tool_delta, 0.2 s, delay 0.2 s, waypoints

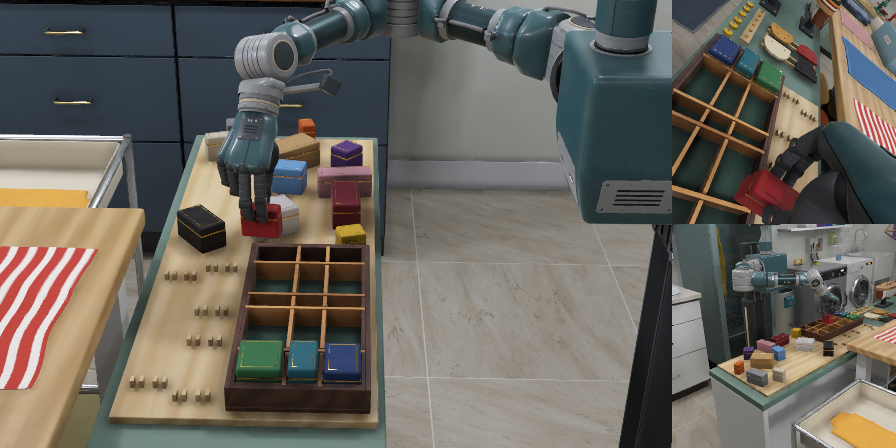R -107 704 1356, 0 100 0, -23 0 -97, 22, tips 15 25 124, 24 62 125, 7 62 126, -10 42 56, -22 41 51. Base. Camera 1647, 0 47 88, 100 -1 0

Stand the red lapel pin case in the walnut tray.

R539591514499499486486t502515496i499492497m499491497r500499501l500500501 B500501500
